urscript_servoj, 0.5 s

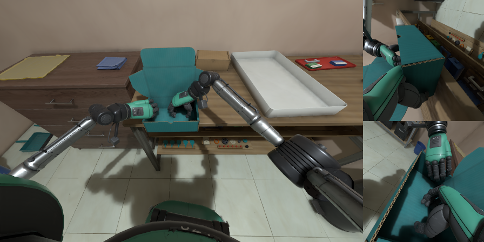R joints 61 8 -53 73 70 -75 -47, 516 90 837, 5 2 -100, -4 100 1, 46, tips 14 15 124, 20 76 125, 4 76 125, -12 77 121, -27 79 109. L joints 1 55 -7 123 57 -38 -71, 509 239 853, 77 16 -62, -17 99 4, 7, tips 14 -37 123, 21 -59 125, 4 -60 124, -13 -60 121, -28 -58 109. Torso joints 223. Base. Head 9 43. Camera 138 11 1268, 62 12 -78, 16 -99 -3
servoj([1.0679, 0.1409, -0.9212, 1.2790, 1.2191, -1.3025, -0.8152]) # right
rq_move(134) # right
set_thumb([0.014, 0.015, 0.124]) # right
set_index([0.020, 0.076, 0.125]) # right
set_middle([0.004, 0.076, 0.125]) # right
set_ring([-0.012, 0.077, 0.121]) # right
set_little([-0.027, 0.079, 0.109]) # right
servoj([0.0238, 0.9589, -0.1212, 2.1382, 0.9970, -0.6703, -1.2472]) # left
rq_move(236) # left
set_thumb([0.014, -0.037, 0.123]) # left
set_index([0.021, -0.059, 0.125]) # left
set_middle([0.004, -0.060, 0.124]) # left
set_ring([-0.013, -0.060, 0.121]) # left
set_little([-0.028, -0.058, 0.109]) # left
set_torso([0.223])
set_base([0.000, 0.000, 0.0000])
set_head([0.1654, 0.7466])

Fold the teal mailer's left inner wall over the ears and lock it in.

servoj([1.0791, 0.1267, -0.9179, 1.2494, 1.2230, -1.3053, -0.8256]) # right
rq_move(148) # right
set_thumb([0.015, 0.020, 0.124]) # right
set_index([0.021, 0.074, 0.126]) # right
set_little([-0.027, 0.080, 0.109]) # right
servoj([0.0537, 0.9594, -0.1353, 2.1198, 1.0165, -0.6875, -1.2487]) # left
rq_move(255) # left
set_thumb([0.016, -0.042, 0.122]) # left
set_index([0.021, -0.057, 0.124]) # left
set_middle([0.004, -0.061, 0.125]) # left
set_ring([-0.013, -0.061, 0.121]) # left
set_torso([0.221])
set_base([0.000, 0.000, -0.0001])
